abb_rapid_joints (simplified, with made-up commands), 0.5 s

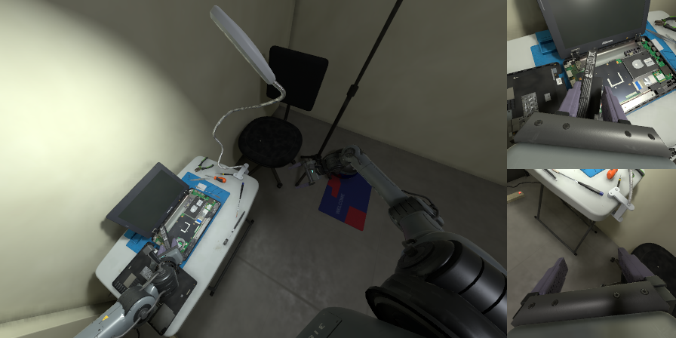R joints -4 49 8 73 -69 5 159, 431 -457 83, 43 56 -71, 90 -25 35, 94. L joints 66 46 -119 108 2 -57 -77, 493 194 89, 70 -2 -71, -7 -100 -4, 40. Torso joints 418. Base. Camera 215 -39 856, 42 -30 -86, -58 -81 0
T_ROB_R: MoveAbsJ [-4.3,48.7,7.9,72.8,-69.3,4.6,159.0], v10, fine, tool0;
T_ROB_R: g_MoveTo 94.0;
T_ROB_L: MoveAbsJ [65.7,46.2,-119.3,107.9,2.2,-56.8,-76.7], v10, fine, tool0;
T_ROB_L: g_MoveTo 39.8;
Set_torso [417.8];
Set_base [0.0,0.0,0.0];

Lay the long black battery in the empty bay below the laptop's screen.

T_ROB_L: MoveAbsJ [71.4,43.5,-122.3,99.7,1.3,-36.6,-88.1], v150, fine, tool0;
T_ROB_L: g_MoveTo 30.0;
Set_base [-0.1,0.1,0.0];
